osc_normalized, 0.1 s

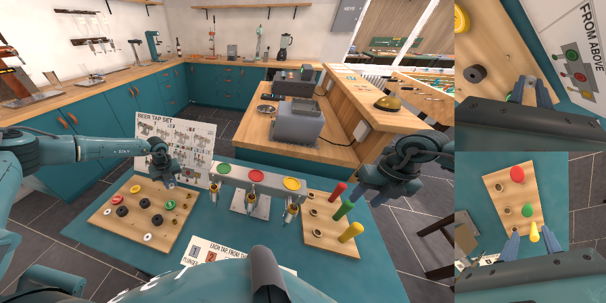R 441 -340 186, 0 0 -100, -10 -100 0, 46. L 472 336 56, 0 0 -100, 63 -78 0, 23. Base. Head 11 40. Camera 113 16 593, 75 15 -64, 19 -98 0

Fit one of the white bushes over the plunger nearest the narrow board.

[0.000, 0.000, 0.000, 0.000, 0.000, 0.000, 0.17, -0.003, -0.020, 0.143, 0.000, 0.000, 0.000, 1.00, 0.000, 0.000, 0.000, 0.000, 0.000]
